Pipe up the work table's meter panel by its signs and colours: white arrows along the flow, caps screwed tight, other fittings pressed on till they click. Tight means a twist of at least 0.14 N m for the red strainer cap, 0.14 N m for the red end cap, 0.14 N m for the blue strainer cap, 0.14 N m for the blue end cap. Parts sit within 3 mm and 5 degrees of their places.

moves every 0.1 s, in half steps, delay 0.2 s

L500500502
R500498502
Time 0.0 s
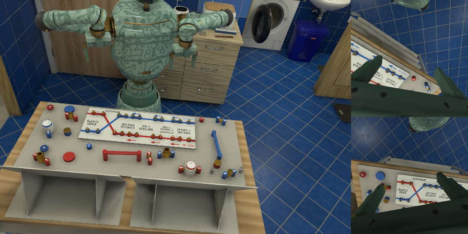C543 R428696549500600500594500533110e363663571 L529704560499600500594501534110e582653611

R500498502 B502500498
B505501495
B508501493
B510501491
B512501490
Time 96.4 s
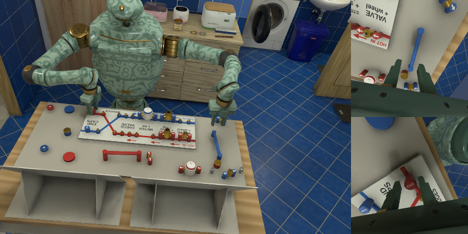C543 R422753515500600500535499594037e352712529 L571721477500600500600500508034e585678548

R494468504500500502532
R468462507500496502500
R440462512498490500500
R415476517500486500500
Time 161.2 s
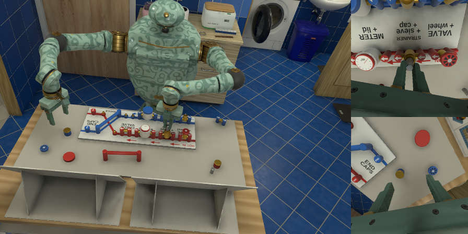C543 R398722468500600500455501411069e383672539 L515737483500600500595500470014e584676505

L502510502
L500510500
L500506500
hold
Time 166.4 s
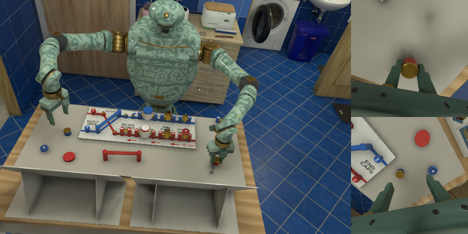C543 R398722468500600500455501411069e383672539 L569750451500600500597500523032e606686513

L410462553500478500500
L408464555502478500500
L408462555502478502500
L408462555500478502500
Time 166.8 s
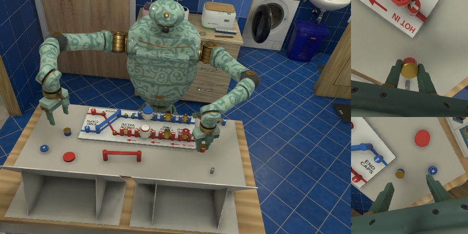C543 R398722468500600500455501411069e383672539 L551742462501600499593499538032e602678512

L410464555500478500500
L410466553500478500500
L414470551500478502500
L421478547500480502500
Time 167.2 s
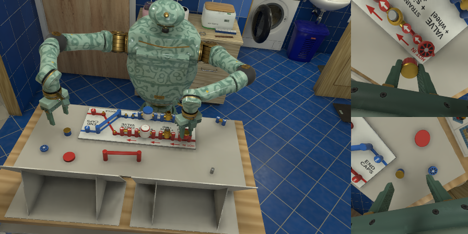C543 R398722468500600500455501411069e383672539 L531734474501600500585499553032e592669509

L443494534500486500500
L467506521500492500500
L486508510
hold
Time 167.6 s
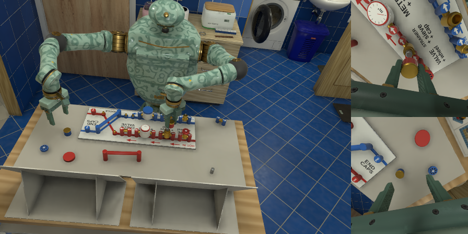C543 R398722469500600500455501411069e383672539 L516731482501600500577499563032e583665508

L500500500500500502500
hold
hold
L500506502
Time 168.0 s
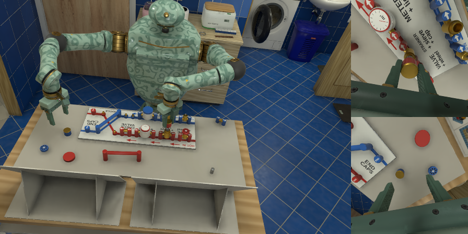C543 R398722468500600500455501411069e383672539 L515732483500600500577500564032e583665508

L502512502
L502514502
L500514500
L500518500
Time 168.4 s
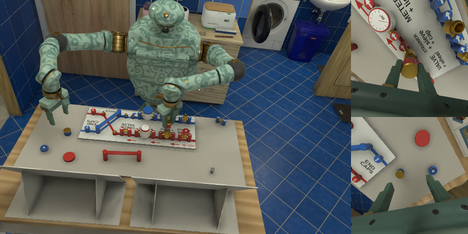C543 R398722468500600500455501411069e383672539 L516734483500600500577500564032e583666507

L500520502
L500520502
L500518502
L500512502
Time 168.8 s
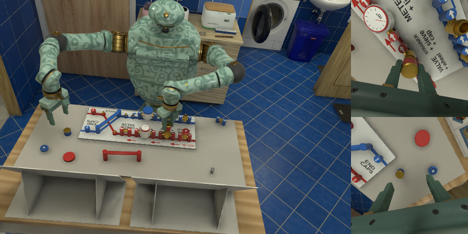C543 R398722468500600500455501411069e383672539 L516738483500600500577500564032e583669506

hold
hold
L500500500500504500500
L500502500500530500500
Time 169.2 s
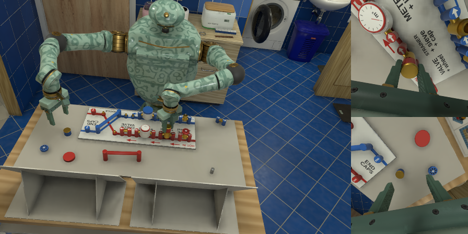C543 R398722468500600500455501411069e383672539 L516740483500600500577500564032e583670506

L500502500500560500500
L500502500500586500500
L498502502500602500500
L500500502500610500500
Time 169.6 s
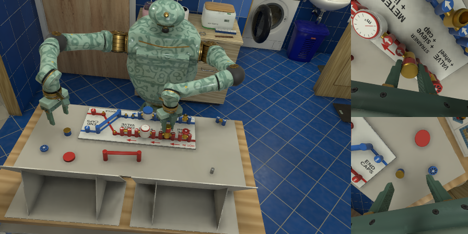C543 R398722469500600500455501411069e383672539 L516740483500600500593500538032e584674506

L500500500502612500500
L500502500502612498500
L500502500500610498500
L500500500502610498500
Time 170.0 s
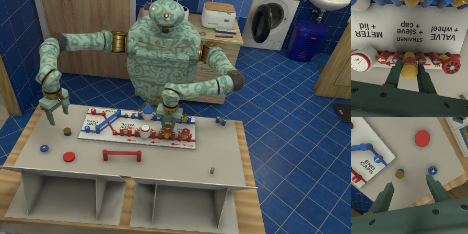C543 R398722469500600500455501411069e383672539 L516740483500600500591500459032e585681505

L500500500502610498500
L500502500500610498500
L500502500500610498500
L500500500500612498500
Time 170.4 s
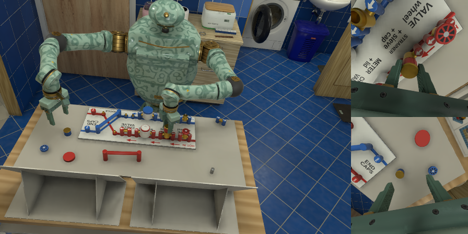C543 R398722469500600500455501411069e383672539 L516740483499600500531500405032e585689504

L500500500500612498500
L500502500500610498500
L500502500500610498500
L500502500500610498500
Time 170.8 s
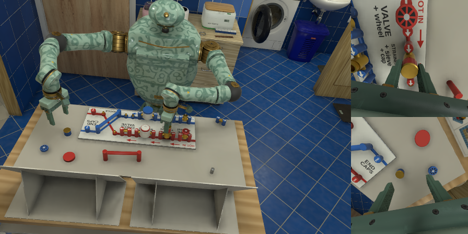C543 R398722469500600500455501411069e383672539 L516740483499600500451500413032e585696505

L500502500500610498500
L498500500500610498500
L498500500500610498500
L498502500500610498500
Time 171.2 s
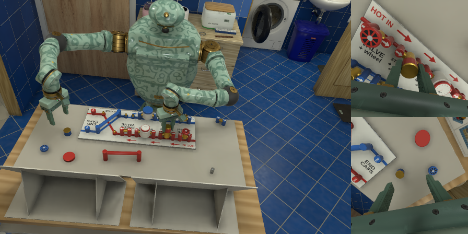C543 R398722469500600500455501411069e383672539 L516740483499600500403499477032e583703505

L498502500500610498500
L498502500500610498500
L498500500500610498500
L498500500500612498500
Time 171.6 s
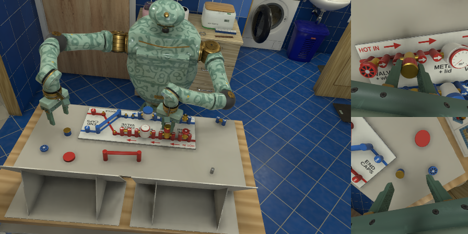C543 R398722469500600500455500411069e383672539 L516740483499600501417499556032e581709506

L498500500500608498500
L498502500500592498500
L498502500498570498500
L498502500498540500500
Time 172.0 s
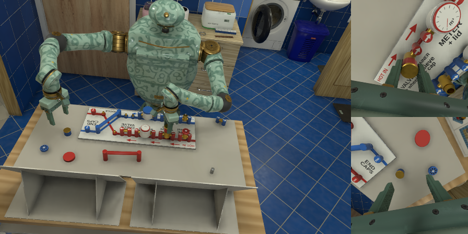C543 R398722469500600500455501411069e383672539 L516740483500600501482499598032e578714507

hold
hold
L500500500500500500500
hold
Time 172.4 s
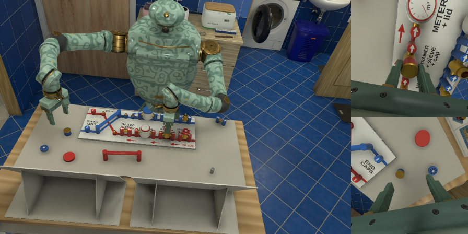C543 R398722469500600500455500411069e383672539 L516740483500600501508499600032e577715507

hold
hold
L500500500500500500500
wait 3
L500500500500500500511
L498500500500502500500
L498500500498500500500
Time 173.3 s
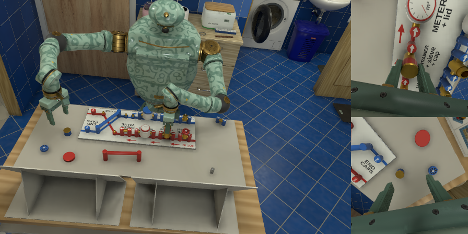C543 R398722469500600500455501411069e383672539 L516740483500600501508499600036e578715507

L500500502498474498500e512476494
L500500502500442500500e524450489
L500498500500418500500
L500498500498404500500
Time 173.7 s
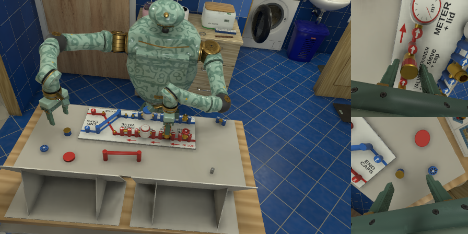C543 R398722468500600500455501411069e383672539 L516741483500600500488500599043e580710506

L502498502498396500500
L500498502498396502500
L500498500498396502500
L500498502500396502500
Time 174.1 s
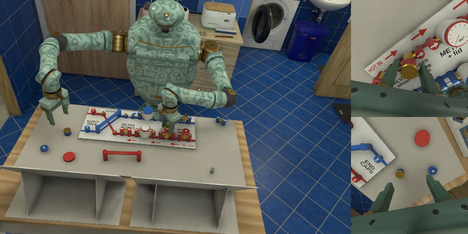C543 R398722468500600500455501411069e383672539 L516741483500600500423500564043e583701505

L502498502500394500500
L502498500500394500500e506472498
L500498500498396500500
L500498502498396500500e502476500
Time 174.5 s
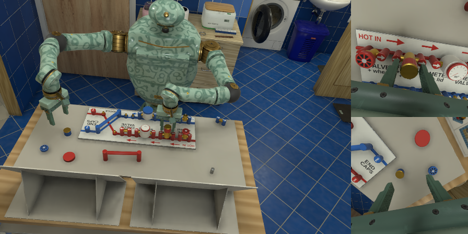C543 R398722469500600500455501411069e383672539 L516741483500600500401500490043e585694504

L500496502498396500500
L500498502500396502500
L500500500500394502500
L500500500500396500500
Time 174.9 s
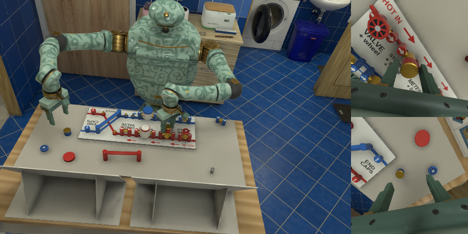C543 R398722469500600500455501411069e383671539 L515740483500600500437500422043e585687505

L500498502500396500500
L500496502500396500500
L500498502500396500500
L500498502498394500500
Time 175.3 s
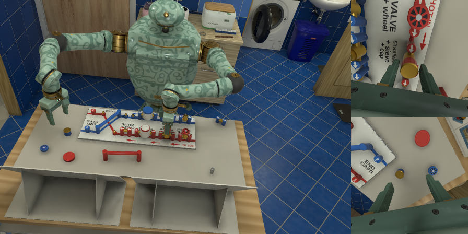C543 R398722469500600500455501411069e383672539 L515740483500600500511500401043e585679505

L502498502498394500500
L502498502500396502500
L500498500500396502500
L500498500500394500500
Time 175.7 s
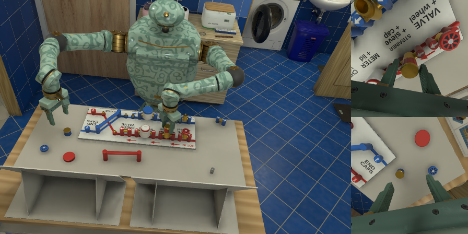C543 R398722469500600500455501411069e383671539 L516740483500600500578500438043e583671506

L500498502500394500500
L500498502498402500500
L500498502498432500500
L500498500500466500483
